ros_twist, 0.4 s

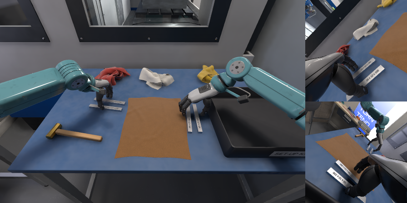R 586 -165 33, 0 3 -100, 6 100 3, 57, tips 15 11 125, 21 83 125, 4 83 126. L 659 204 32, 0 0 -100, -98 18 0, 63, tips 15 -8 124, 21 -86 125, 4 -86 125. Base. Head 0 43. Camera 198 0 457, 73 0 -68, 0 -100 0

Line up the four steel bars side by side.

right_twist: {linear: {x: 0.000, y: -0.005, z: 0.000}, angular: {x: 0.00, y: 0.00, z: 0.01}}
right_gripper: {position: 0.057}
right_thumb: {thumb_x: 0.000, thumb_y: 0.000, thumb_z: 0.000}
right_index: {index_x: 0.000, index_y: 0.000, index_z: 0.000}
right_middle: {middle_x: 0.000, middle_y: 0.000, middle_z: 0.000}
left_twist: {linear: {x: 0.006, y: -0.001, z: 0.000}, angular: {x: 0.00, y: 0.00, z: 0.00}}
left_gripper: {position: 0.063}
left_thumb: {thumb_x: 0.000, thumb_y: 0.000, thumb_z: 0.000}
left_index: {index_x: 0.000, index_y: 0.000, index_z: 0.000}
left_middle: {middle_x: 0.000, middle_y: 0.000, middle_z: 0.000}
cmd_vel: {linear: {x: 0.000, y: 0.000}, angular: {z: 0.000}}
head: {pan: 0.00, tilt: 0.00}
